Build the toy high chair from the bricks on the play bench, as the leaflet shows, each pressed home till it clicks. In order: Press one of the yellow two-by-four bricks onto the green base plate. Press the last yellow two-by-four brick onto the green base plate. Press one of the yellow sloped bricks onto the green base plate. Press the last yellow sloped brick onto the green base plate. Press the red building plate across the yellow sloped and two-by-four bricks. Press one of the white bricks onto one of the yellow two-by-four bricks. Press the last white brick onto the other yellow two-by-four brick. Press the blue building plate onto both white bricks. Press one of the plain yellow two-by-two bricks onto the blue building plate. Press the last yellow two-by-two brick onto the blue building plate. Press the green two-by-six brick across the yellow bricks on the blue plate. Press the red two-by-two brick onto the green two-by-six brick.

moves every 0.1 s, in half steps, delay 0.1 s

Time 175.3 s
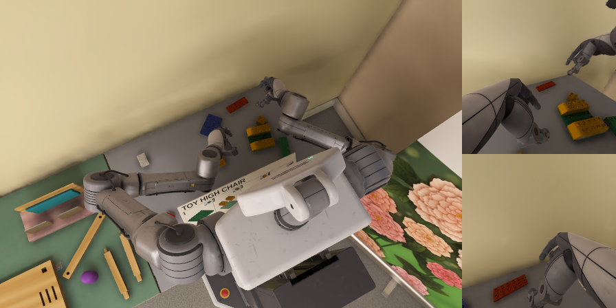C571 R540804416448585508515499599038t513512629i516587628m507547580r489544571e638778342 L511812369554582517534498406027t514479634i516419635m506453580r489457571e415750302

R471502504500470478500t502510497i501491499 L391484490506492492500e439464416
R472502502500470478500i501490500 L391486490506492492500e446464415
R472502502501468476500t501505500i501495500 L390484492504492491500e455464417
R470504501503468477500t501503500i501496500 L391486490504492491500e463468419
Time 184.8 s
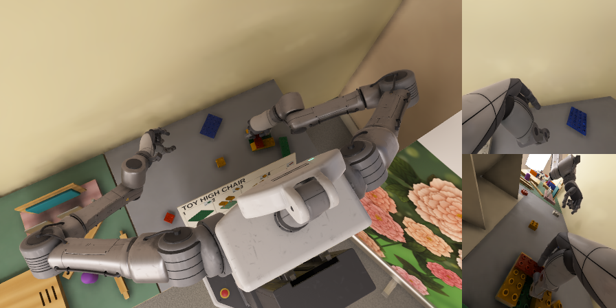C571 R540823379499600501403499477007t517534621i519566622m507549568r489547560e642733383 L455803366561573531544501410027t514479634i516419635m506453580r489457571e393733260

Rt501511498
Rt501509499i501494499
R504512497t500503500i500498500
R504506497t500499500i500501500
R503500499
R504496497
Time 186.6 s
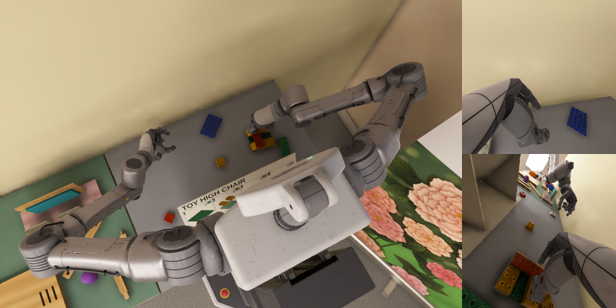C571 R544815384500600501403500477015t516529622i518573623m507547580r489543571e644725384 L455803366561573531544500410027t514479634i516419635m506453580r489457571e393733260

R563458567
R565464571
R566466573
R566466573
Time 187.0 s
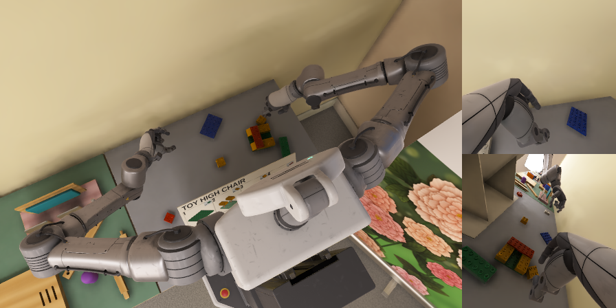C571 R557807399499600501403499477015t516529622i518573623m507547580r489543571e648706385 L455803366561573531544500410027t514479634i516419635m506453580r489457571e393733260

R564468573
R561470566
R555474559e508488493
R542480546e500490500
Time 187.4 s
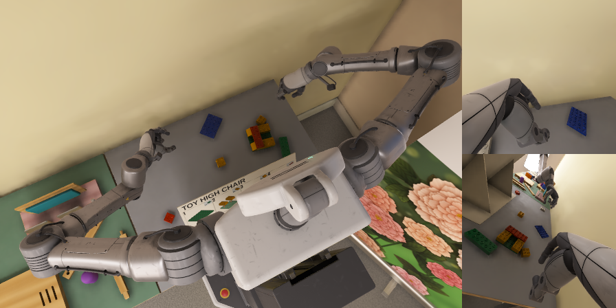C571 R570800414499600501403499477015t516529622i518573623m507547580r489543571e652698383 L455803366561573531544500410027t514479634i516419635m506453580r489457571e393733260

R529484532
R515492514
R505496503
hold
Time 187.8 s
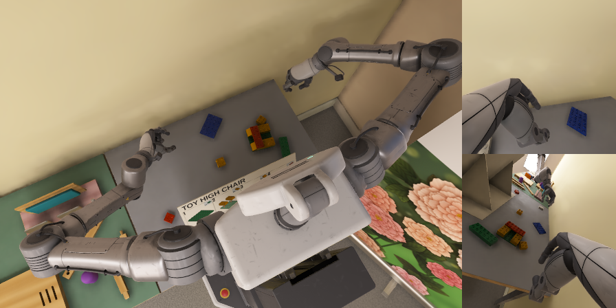C571 R576798420499600501403500477015t516529622i518573623m507547580r489543571e653696382 L455803366561573531544500410027t514479634i516419635m506453580r489457571e393733260

hold
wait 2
Le505518489
R501498498 Le513538473
Le520550465
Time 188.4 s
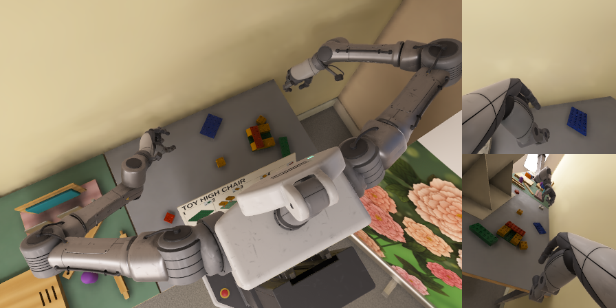C571 R576798420500600501403500477015t516529622i518573623m507547580r489543571e653696382 L455803366561573530544500410027t514479634i516419635m506453580r489457571e393734259

L499498497500498500500e524552465
Le529556465
Le532558467
L501500498e536560469
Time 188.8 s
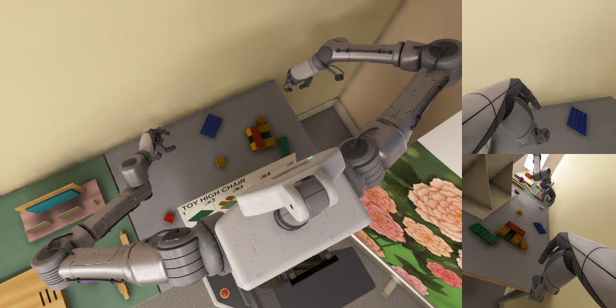C571 R576798420500600501403500477015t516529622i518573623m507547580r489543571e653696382 L455803366561573530545500411027t514479634i516419635m506453580r489457571e398744252

Le542562470
Le548566471
Le548562475
hold
